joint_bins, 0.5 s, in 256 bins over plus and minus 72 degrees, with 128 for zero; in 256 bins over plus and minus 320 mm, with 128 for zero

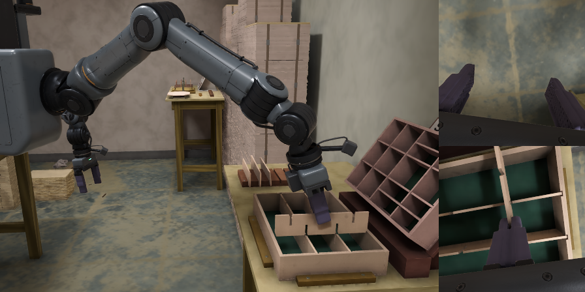R joints 31 130 -119 71 5 39 -34, -120 -887 944, 10 -30 -95, -95 -31 0, 3. L joints 84 15 -108 103 -63 -10 -94, 390 -5 747, 1 -14 -99, -100 -1 -1, 94. Torso joints 325. Base. Camera -871 -855 1291, 94 23 -26, 24 -97 -1

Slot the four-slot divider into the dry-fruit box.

130 126 126 128 128 126 128 0 128 128 128 128 128 128 128 255 128 128 128 128
